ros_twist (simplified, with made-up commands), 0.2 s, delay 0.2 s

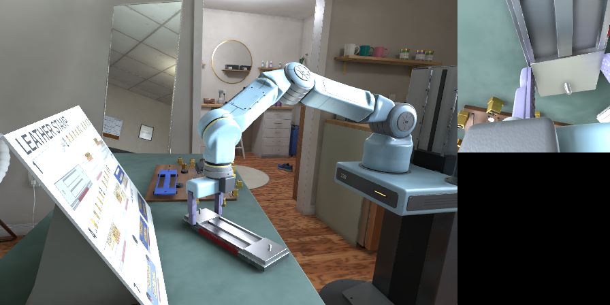R 707 193 27, 0 0 -100, 87 50 0, 66. Base. Camera 843 826 312, -24 -95 -21, -97 24 4

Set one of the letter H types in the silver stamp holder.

twist: {linear: {x: 0.001, y: 0.003, z: 0.005}, angular: {x: 0.02, y: -0.03, z: -0.01}}
gripper: {position: 0.072}
cmd_vel: {linear: {x: 0.000, y: 0.000}, angular: {z: 0.00}}
